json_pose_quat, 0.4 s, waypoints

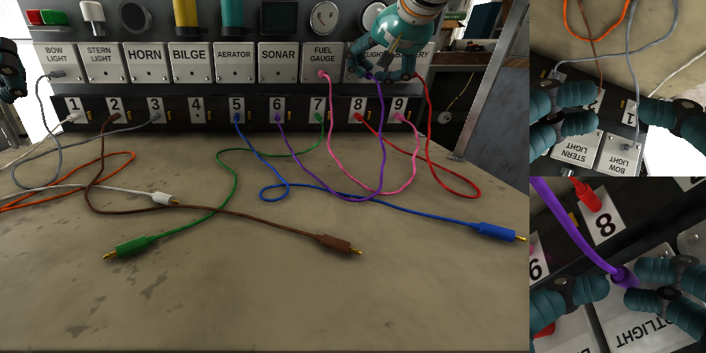R 727 -217 133, 73 3 -69, 31 88 36, 12, tips 0 -14 129, 12 19 131, -12 11 130. L 503 336 130, 67 0 -74, -26 93 -24, 26, tips 0 22 130, 12 -21 130, -12 -21 130. Base. Head 0 29. Camera 191 0 191, 88 0 -48, 0 -100 0
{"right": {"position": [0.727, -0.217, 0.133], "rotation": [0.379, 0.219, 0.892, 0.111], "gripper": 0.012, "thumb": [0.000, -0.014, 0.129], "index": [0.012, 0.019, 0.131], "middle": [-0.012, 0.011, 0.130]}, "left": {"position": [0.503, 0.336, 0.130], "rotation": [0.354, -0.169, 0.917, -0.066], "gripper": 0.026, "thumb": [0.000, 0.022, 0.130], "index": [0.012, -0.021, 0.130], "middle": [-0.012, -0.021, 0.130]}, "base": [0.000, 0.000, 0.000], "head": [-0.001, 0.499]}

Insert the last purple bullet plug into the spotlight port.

{"right": {"position": [0.721, -0.216, 0.131], "rotation": [0.404, 0.262, 0.867, 0.129], "gripper": 0.000, "thumb": [0.000, -0.007, 0.129], "index": [0.012, 0.011, 0.131], "middle": [-0.012, 0.004, 0.131]}, "left": {"index": [0.012, -0.022, 0.130]}}
